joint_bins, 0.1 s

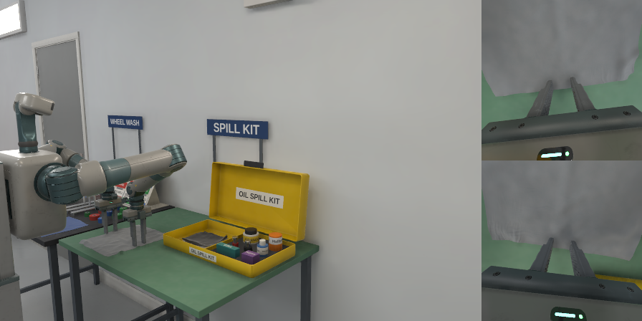R joints 98 8 -121 105 -89 60 4, 510 16 19, -1 -1 -100, 100 0 -1, 39. L joints 97 49 -121 118 81 -65 -20, 511 274 22, 0 0 -100, -100 0 0, 42. Torso joints 733. Base. Camera -503 -1559 697, 73 66 -16, 67 -74 -1

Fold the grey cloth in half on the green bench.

127 128 128 128 127 128 128 78 127 127 128 127 127 129 128 83 128 128 128 128
